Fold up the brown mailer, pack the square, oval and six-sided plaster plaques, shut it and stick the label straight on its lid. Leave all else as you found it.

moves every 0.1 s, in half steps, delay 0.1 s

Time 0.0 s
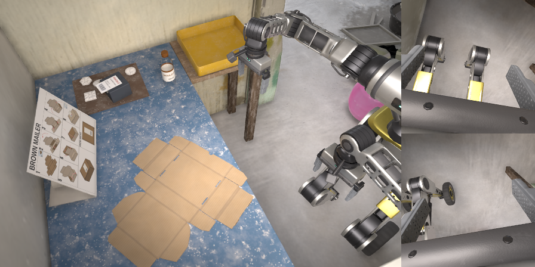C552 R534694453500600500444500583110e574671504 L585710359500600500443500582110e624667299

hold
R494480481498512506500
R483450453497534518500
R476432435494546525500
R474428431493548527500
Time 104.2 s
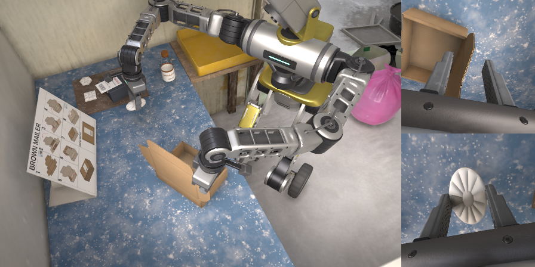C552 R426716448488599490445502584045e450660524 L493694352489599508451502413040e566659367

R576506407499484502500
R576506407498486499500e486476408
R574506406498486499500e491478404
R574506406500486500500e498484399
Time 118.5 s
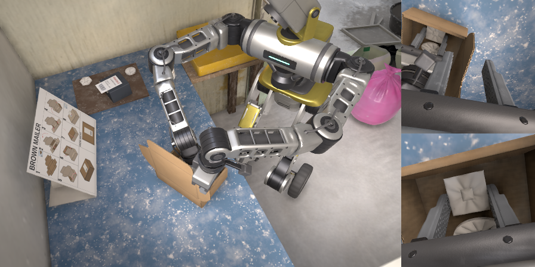C552 R490742379525595481439500420049e456667455 L493694352489599508451502413040e566659367

hold
hold
hold
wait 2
R500446500500504500500
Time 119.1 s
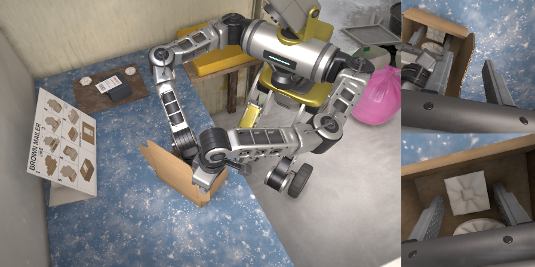C552 R490743379525595481439500420065e457667454 L493694352489599508451502413040e566659367

R497394500500510500500e493438517
R488378506500526500500e492424524
R474394518502540501500
R442432544500544500500
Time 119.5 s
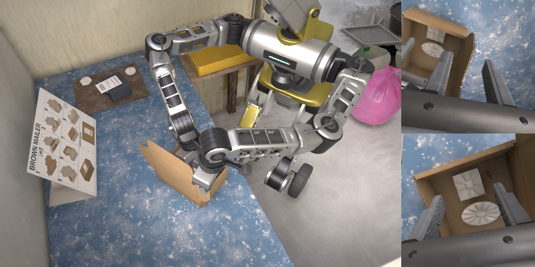C552 R488722380522595478429500430065e455657458 L493694352489599508451502413040e566659367

R413470568500544500503
R400494578501544498500e467490602
R400500578501542498500e476494597
R400502578500540500500e482504596
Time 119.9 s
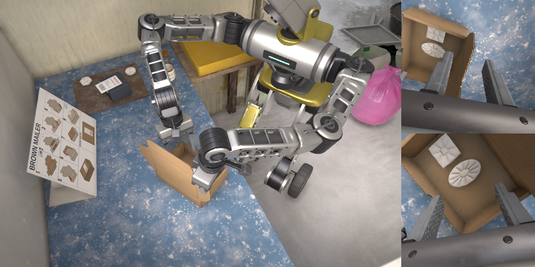C552 R469715394513595472409500458068e449651477 L493694352489599508451502413040e565659367

R400502578502540501500e488510593
R402500579502540501500e495512588
R402500579500540500500e500514584
R400500578500542500500e505516578
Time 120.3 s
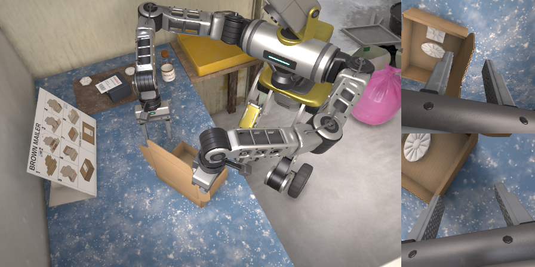C552 R448715411504595469401500487068e446652498 L493694352489599508451502413040e565659367

R402502579502542501500e508520570
R400500578502540501500e509520562
R402500579500540500500e511518553
R402502579500540500500e513512547
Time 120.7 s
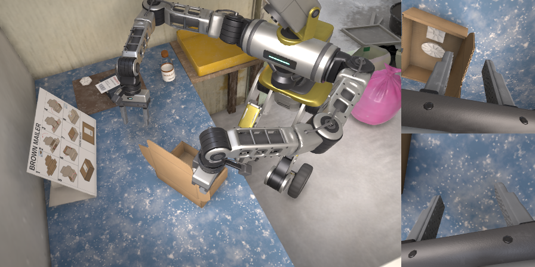C552 R426715429494595469402500519068e447656514 L493694352489599508451502413040e566659367

R402500579500540500503
R402498579502542501500
R402500582502542501500
R406502584502540501500
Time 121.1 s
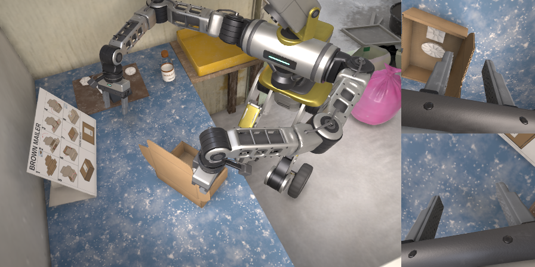C552 R401715449484595473414500552071e450660524 L493694352489599508451502413040e566659367

R409500587500540500500
R412500592498542503500
R416500597498542506500
R421500601497542508500
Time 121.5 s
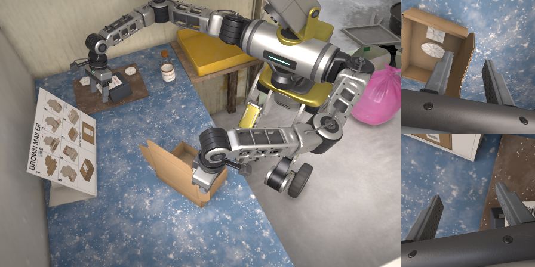C552 R384715467477595478432500573071e451662526 L493694352489599508451502413040e566659367

R425502601496542509500
R427502605497542510500
R431502608497540510503e502498501
R432504609496540509500e498494493
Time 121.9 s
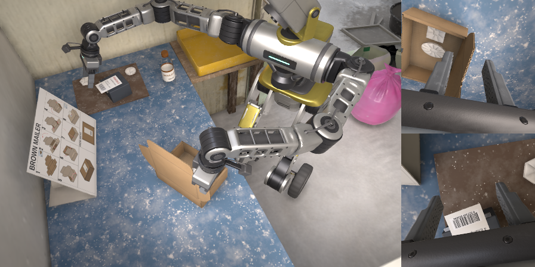C552 R366716493463592486462499592074e452663529 L493694352489599508451502413040e566659367

R436510607496540509500
R452538599496526512500
R468560583497512515500
R484544553499504512500
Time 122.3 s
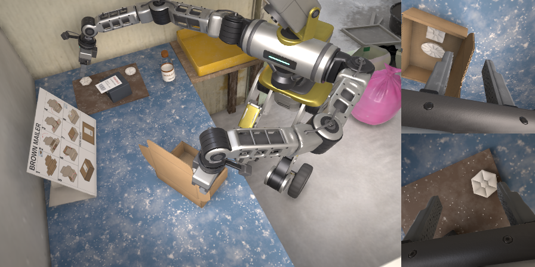C552 R356721513455589491481500598074e452664527 L493694352489599508451502413040e566659367

R495516516
hold
hold
hold
hold
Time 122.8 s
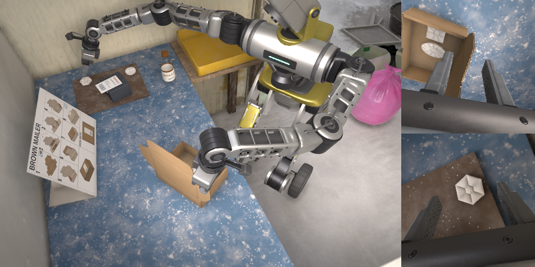C552 R355725517451587491481500598074e452666529 L493694352489599508451502413040e566659367

hold
R501500498
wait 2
R494538498
R490574497
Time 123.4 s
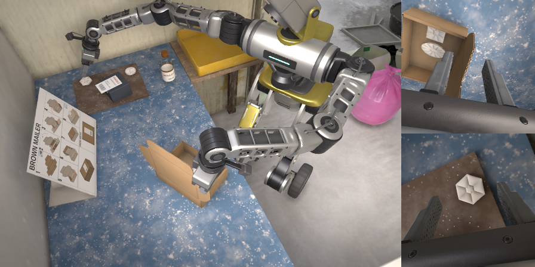C552 R355726517451587491481500598074e452666529 L493694352489599508451502413040e566659367

R493574500
R497550500
R500526500
hold
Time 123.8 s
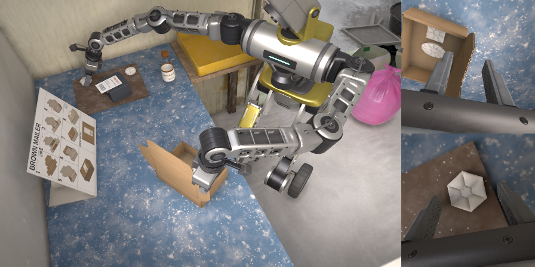C552 R353740516451587491481500598074e449671522 L493694352489599508451502413040e566659367

hold
R499498502500500500467
hold
hold
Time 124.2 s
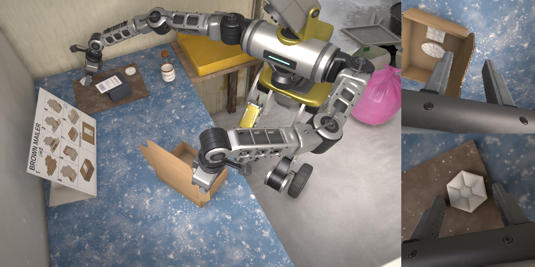C552 R353740516451587491481500598049e449672521 L493694352489599508451502413040e566659367

hold
hold
R501500498500500500492
hold
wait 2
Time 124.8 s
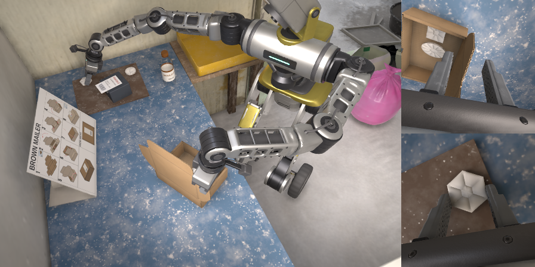C552 R353740516451587491481500598047e449671521 L493694352489599508451502413040e566659367

hold
R499500502
hold
hold
R500500500
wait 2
R500464500
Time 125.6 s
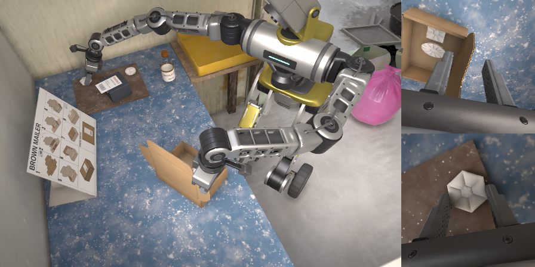C552 R353740516451587491481500598047e449672521 L493694352489599508451502413040e566659367

R500426500
R502402497500504500500
R507400488500510500500
R522428454500514500500
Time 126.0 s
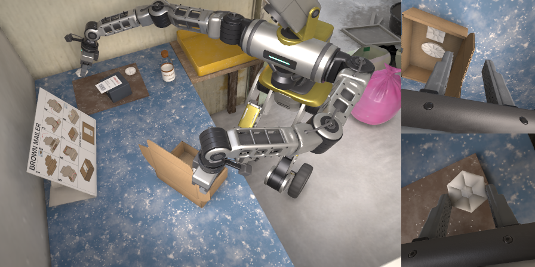C552 R353724516451587492483500599047e451667526 L493694352489599508451502413040e566659367

R537464416500516500500
R544488396500516500500
R548496391500514500500
R552500392500514500500
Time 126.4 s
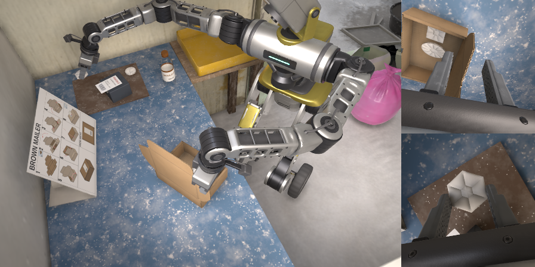C552 R362716497451587498495500600047e453665531 L493694352489599508451502413040e565659367

R554502393498514499500
R559502397498514499500e487484468
R565502401500512500500e486478465
R573500407500508500500
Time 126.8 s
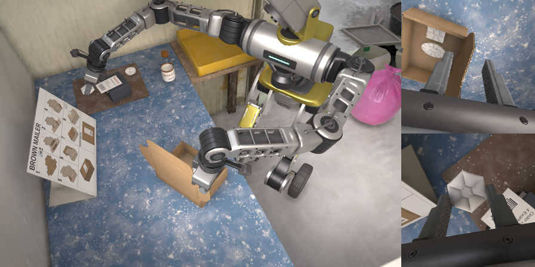C552 R374716474450587503505500600047e451663526 L493694352489599508451502413040e565659367

R581500413498506499500
R588502418498504499500
R591502420
R593502422500504500500
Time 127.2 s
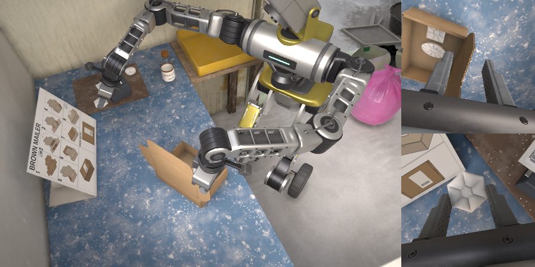C552 R393717455450587505509500600047e449660519 L493694352489599508451502413040e565659367

R591502423e489476444
R591502423500504497500
R590500425
R591502423500502500500
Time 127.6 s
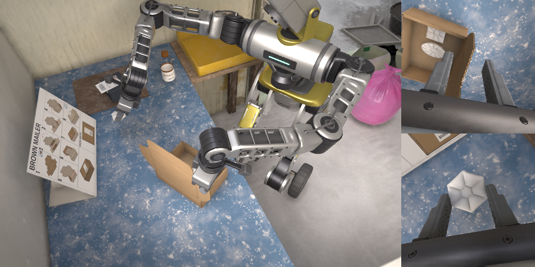C552 R413717438451587506512500599047e446656507 L493694352489599508451502413040e565659367

R591502423500504500500e500484413
R591502423e506482408
R591502423498502499500e512488407
R593504424500504500500e519494400
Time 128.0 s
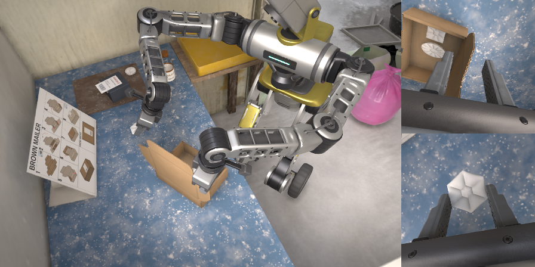C552 R436717419451587507514500599047e447652483 L493694352489599508451502413040e565659367

R593506424500504500500e526496400
R593506424e534498403
R592508429498502499500e541506404
R587520432498502499500e545516409
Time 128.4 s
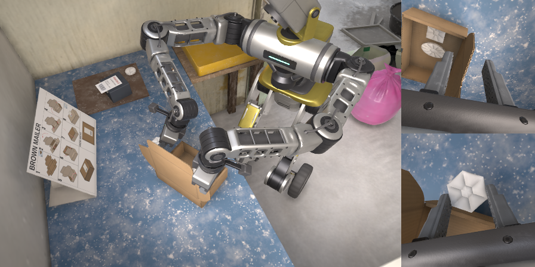C552 R456719403451587508517500599047e454652461 L493694352489599508451502413040e565659367

R574532443500502500500e543520425
R543522465
R514508488
R500500500498500499500
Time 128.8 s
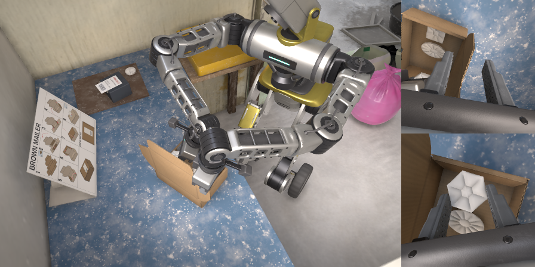C552 R467723395451587509518500598047e461655451 L493694352489599508451502413040e565659367

hold
R500504500
R500532500
R500562500500502500500
